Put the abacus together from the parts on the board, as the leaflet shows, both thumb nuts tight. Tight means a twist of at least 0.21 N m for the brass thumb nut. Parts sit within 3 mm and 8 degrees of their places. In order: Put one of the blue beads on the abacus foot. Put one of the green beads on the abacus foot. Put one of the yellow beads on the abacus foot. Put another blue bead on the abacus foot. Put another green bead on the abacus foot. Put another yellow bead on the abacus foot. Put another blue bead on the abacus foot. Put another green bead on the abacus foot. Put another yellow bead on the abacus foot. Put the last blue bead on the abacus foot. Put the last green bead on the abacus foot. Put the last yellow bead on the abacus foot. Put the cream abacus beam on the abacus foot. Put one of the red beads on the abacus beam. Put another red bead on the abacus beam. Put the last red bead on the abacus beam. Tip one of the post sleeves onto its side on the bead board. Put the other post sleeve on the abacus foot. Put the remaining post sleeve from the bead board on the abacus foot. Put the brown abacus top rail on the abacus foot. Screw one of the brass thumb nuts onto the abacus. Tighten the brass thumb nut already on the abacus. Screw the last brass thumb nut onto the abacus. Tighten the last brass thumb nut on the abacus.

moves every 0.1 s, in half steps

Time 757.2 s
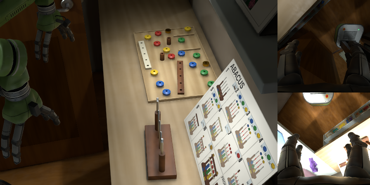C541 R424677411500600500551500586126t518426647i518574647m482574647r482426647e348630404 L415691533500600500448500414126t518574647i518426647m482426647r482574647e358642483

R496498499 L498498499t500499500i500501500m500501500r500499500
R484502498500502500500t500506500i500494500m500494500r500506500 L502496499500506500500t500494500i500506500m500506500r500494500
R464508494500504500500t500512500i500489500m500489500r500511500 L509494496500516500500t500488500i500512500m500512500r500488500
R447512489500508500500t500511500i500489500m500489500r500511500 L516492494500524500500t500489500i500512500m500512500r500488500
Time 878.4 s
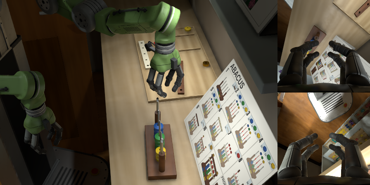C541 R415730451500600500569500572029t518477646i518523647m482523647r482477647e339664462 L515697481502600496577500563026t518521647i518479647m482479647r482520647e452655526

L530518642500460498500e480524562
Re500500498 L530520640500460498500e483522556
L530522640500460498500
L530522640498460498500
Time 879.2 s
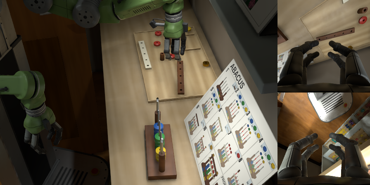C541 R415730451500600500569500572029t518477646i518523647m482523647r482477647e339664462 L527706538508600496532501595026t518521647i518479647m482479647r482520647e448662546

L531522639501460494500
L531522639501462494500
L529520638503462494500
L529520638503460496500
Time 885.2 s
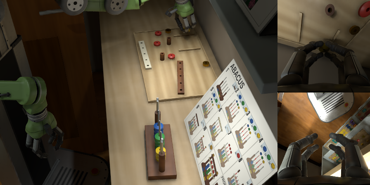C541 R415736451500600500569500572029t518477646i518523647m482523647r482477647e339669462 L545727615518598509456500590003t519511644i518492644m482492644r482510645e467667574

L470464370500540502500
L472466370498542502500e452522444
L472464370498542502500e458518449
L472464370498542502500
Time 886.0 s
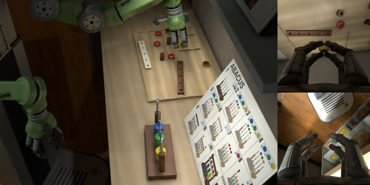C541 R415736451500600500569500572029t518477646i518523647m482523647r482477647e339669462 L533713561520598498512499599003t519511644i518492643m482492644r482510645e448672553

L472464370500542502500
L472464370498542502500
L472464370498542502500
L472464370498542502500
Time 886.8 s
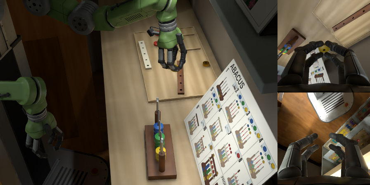C541 R415736451500600500569500572029t518477646i518523647m482523647r482477647e339669462 L522700508515598488566499575003t519511644i518492643m482492644r482510645e445666541

L472480368500542502500e519488456
L473482366500542500500e522486451
L471484366498540500500e523484447
L471488366498540502500e525486445
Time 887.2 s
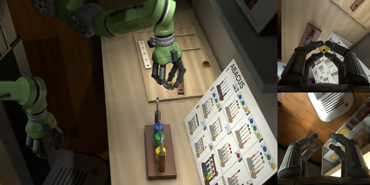C541 R415736450500600500569500572029t518477646i518523647m482523647r482477647e339669462 L517697480511598485585499553003t519511644i518492643m482492644r482510645e450663531

Re500502500 L470492368498542502500e526486437
L472496368498542500500
L472498368498540500500
L472498372498538500500
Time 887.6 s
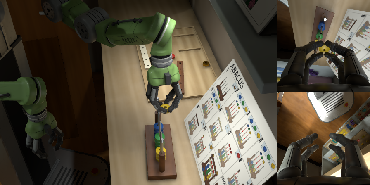C541 R415736450500600500569500572029t518477646i518523647m482523647r482477647e339669462 L511697453505599483596500527003t519511644i518492643m482492644r482510645e455659516

L476502395496526499500
L484506425496512499500
L490504462
L496498489498502498500
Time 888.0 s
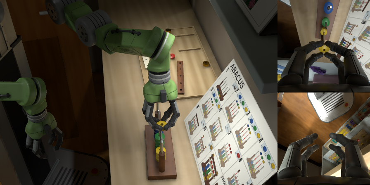C541 R415736450500600500569500572029t518477646i518523647m482523647r482477647e339669462 L508698439503598482598500518003t519511644i518492643m482492644r482510645e458656506

Lt500496499i500507498m500507497r500491496
L499500504498500500500t500498499i500504499m500504498r500494497
hold
hold
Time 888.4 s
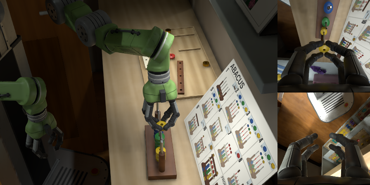C541 R415736450500600500569500572029t518477646i518523647m482523647r482477647e339669462 L508698439503598482598500518004t519511645i518491644m482492644r482510645e457656507

Lt499497499
hold
L499498504
L499498506
hold
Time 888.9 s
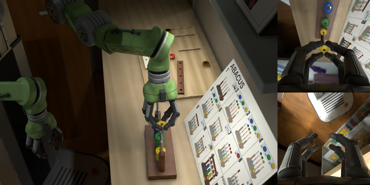C541 R415736450500600500569500572029t518477646i518523647m482523647r482477647e339669462 L508698439503598482598500518004t519511645i518491644m482492644r482510645e457657507

hold
L500498502
hold
L498510502
L495530503
L495546503
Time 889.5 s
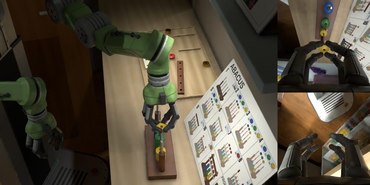C541 R415736450500600500569500572029t518477646i518523647m482523647r482477647e339669462 L508702439503598482598500518004t519511645i518491644m482492644r482510645e457658507

L497548504
L500556502
L500576502
L500584500
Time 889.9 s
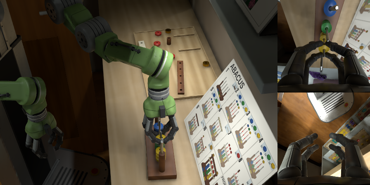C541 R415736450500600500569500572029t518477646i518523647m482523647r482477647e339669462 L508716440503598482598500518004t519511645i518491644m482492644r482509645e456663508

L500572502
L500546502t499496499i500507498m500507497r500492497
Lt499498499i500506498m500505498r500494497
hold
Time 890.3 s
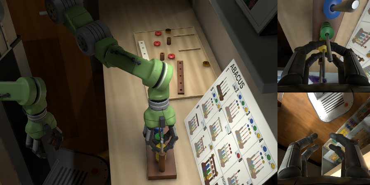C541 R415736450500600500569500572029t518477646i518523647m482523647r482477647e339669462 L508724440503598481598500518004t519511645i518491644m482492645r482509645e456667509

L498502500t500497499i500507497m500507497r500492497
Lt500498499i500506498m500505498r500494497
Lt500499500i500504499m500503498r500496498
L500500500t499504501i500497501m500496500r500503500
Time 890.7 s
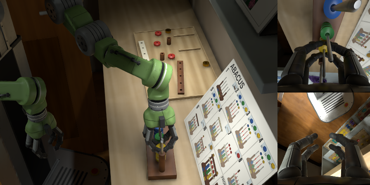C541 R415736450500600500569500572029t518477646i518523647m482523647r482477647e339669462 L508724440504598481598500518005t519511645i518491644m482492644r482510645e455667509

Lt499510502i500489502m500488502r500511502
Lt499512502i500486502m500485502r500514502
L500484502t500511501i500487502m500486502r500513502
L500454502t500505501i500493501m500493501r500506501
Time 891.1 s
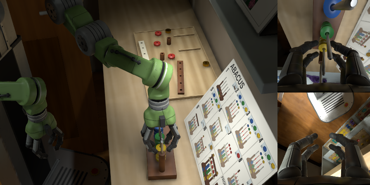C541 R415736450500600500569500572029t518477646i518523647m482523647r482477647e339669462 L508722439503598481598500518031t518524647i518477647m482477646r482523647e456667509

L500418502t500501500i500498500m500498500r500502500
L497388504
L498386528
L499412571504500501500
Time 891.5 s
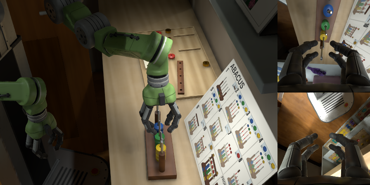C541 R415736450500600500569500572029t518477646i518523647m482523647r482477647e339669462 L508701443504598481598499518032t518524647i518476646m482476646r482524647e456660509

L501450609
L502478630506502503500
L500494638506502503500e474516573
L500500640506500503500e470516572
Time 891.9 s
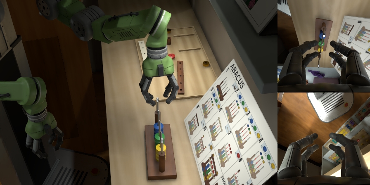C541 R415736451500600500569500572029t518477646i518523647m482523647r482477647e339669462 L508696469504599484598499517032t518524647i518476646m482476646r482524647e451661523

L500500640506500503500e469512566
L500500640508500503500
L500502638508502501500
L500502638508502501500
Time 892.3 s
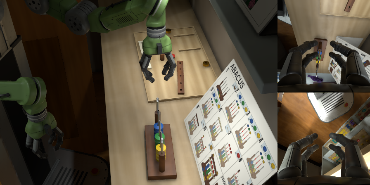C541 R415736450500600500569500572029t518477646i518523647m482523647r482477647e339669462 L508696497503599487599499517032t518524647i518476646m482476646r482524647e444664536

L500500640
L500500640508500503500
L500500640
L500500638508500501500
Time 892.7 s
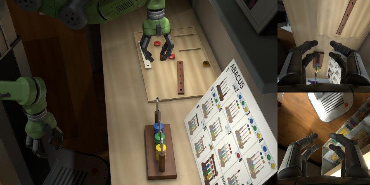C541 R415736451500600500569500572029t518477646i518523647m482523647r482477647e339669462 L508696526502599490599500517032t518524647i518476646m482476646r482524647e438663545

L500502638
R500500500 L500502638508500501500
L498502639
L498504637508502501500
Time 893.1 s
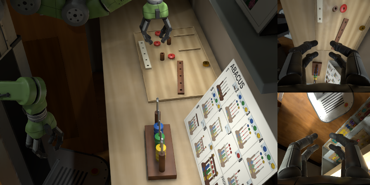C541 R415736451500600500569500572029t518477646i518523647m482523647r482477647e339669462 L508696554502600493599500516032t518524647i518476646m482476646r482524647e436663550

L495516635
L488534630508500501500
L477558618e495534519
Re500500500 L469582596506500501500e482542511
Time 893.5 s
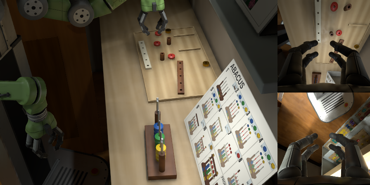C541 R415736451500600500569500572029t518477646i518523647m482523647r482477647e339669462 L505705579501600496599500516032t518524647i518476646m482476646r482524647e438667555

Re502500500 L460604571508502501500e471558502
L458614546
L463610527506500499500
L476594512
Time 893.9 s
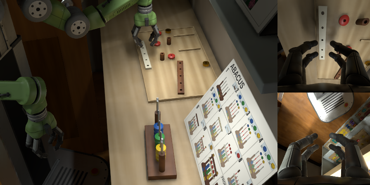C541 R415736451500600500569500572029t518477646i518523647m482523647r482477647e339669462 L498727588500600499599500516032t518524647i518476646m482476646r482524647e432679554

L487564504504500499500
L496530501
hold
hold
hold
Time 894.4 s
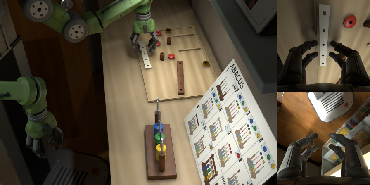C541 R415736451500600500569500572029t518477646i518523647m482523647r482477647e339669462 L497734589500600500599500515032t518524647i518476646m482476646r482524647e429682553

hold
hold
L500500498
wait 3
L498512500
L498526500
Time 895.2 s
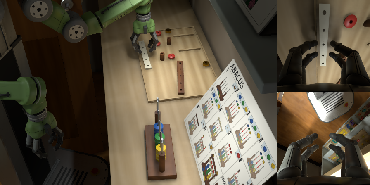C541 R415736451500600500569500572029t518477646i518523647m482523647r482477647e339669462 L497734588501600500599499515032t518524647i518476646m482476646r482524647e429683553

L500530500
L500526500
L504516499
L508504499
